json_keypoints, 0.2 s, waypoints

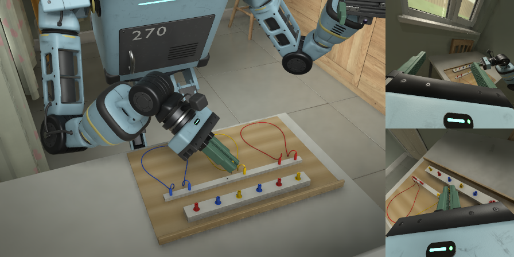R 552 -13 832, 58 57 -59, 70 -71 -1, 5. L 437 369 1023, 81 -59 -7, -59 -81 2, 110. Camera 1063 -271 1354, -75 26 -61, 35 94 -2
{"right": {"points": [482.5, -81.4, 901.9, 543.2, -4.4, 831.7, 560.4, -21.9, 831.6]}, "left": {"points": [339.8, 439.0, 1031.0, 398.6, 316.0, 1024.3, 474.8, 421.3, 1021.1]}}

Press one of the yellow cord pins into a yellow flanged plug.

{"right": {"points": [511.0, -79.2, 903.9, 576.4, -6.5, 833.7, 589.9, -21.5, 833.6]}, "left": {"points": [340.2, 439.0, 1030.9, 399.0, 316.0, 1024.1, 475.1, 421.3, 1020.9]}}
